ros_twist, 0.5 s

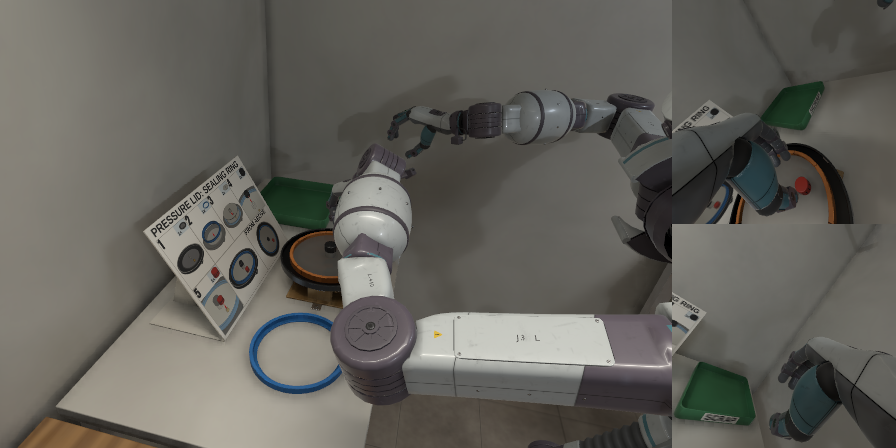R 641 -525 296, 51 -25 -82, 77 -30 57, 51, tips 22 22 153, 34 93 154, 9 94 154. L 721 -257 147, 3 -2 -100, -81 58 -3, 44, tips 22 -26 154, 34 -90 155, 9 -90 155. Camera 485 671 730, 24 -82 -52, -95 -30 5

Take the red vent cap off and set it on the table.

right_twist: {linear: {x: 0.000, y: 0.000, z: 0.000}, angular: {x: 0.00, y: 0.00, z: 0.00}}
right_gripper: {position: 0.051}
right_thumb: {thumb_x: 0.000, thumb_y: 0.000, thumb_z: 0.000}
right_index: {index_x: 0.000, index_y: 0.000, index_z: 0.000}
right_middle: {middle_x: 0.000, middle_y: 0.000, middle_z: 0.000}
left_twist: {linear: {x: -0.003, y: -0.005, z: -0.056}, angular: {x: 0.00, y: 0.00, z: 0.00}}
left_gripper: {position: 0.044}
left_thumb: {thumb_x: 0.000, thumb_y: 0.000, thumb_z: 0.000}
left_index: {index_x: 0.000, index_y: 0.000, index_z: 0.000}
left_middle: {middle_x: 0.000, middle_y: 0.000, middle_z: 0.000}
